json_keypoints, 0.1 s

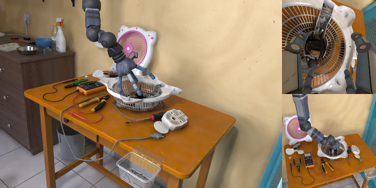R 320 2 926, 44 38 -81, 66 -75 1, 150, tips 0 -84 147, 84 0 147, 0 84 147, -84 0 147. Base. Camera 881 -819 1310, -50 77 -39, 81 58 10
{"arm": {"points": [266.7, -43.5, 1023.9, 263.8, 65.5, 925.2, 376.1, -62.3, 927.3], "thumb": [0.0, -84.1, 146.8], "index": [83.9, 0.0, 146.9], "middle": [0.0, 83.9, 146.9], "ring": [-84.1, 0.0, 146.8]}, "base": [0.0, 0.0, 0.000]}

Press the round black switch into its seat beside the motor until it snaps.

{"arm": {"points": [273.5, -35.1, 1024.5, 263.8, 60.0, 918.7, 374.1, -47.5, 924.1], "thumb": [0.0, -73.4, 146.8], "index": [73.7, 0.0, 146.9], "middle": [0.0, 73.7, 146.9], "ring": [-73.9, 0.0, 146.8]}, "base": [-0.1, 0.0, 0.000]}
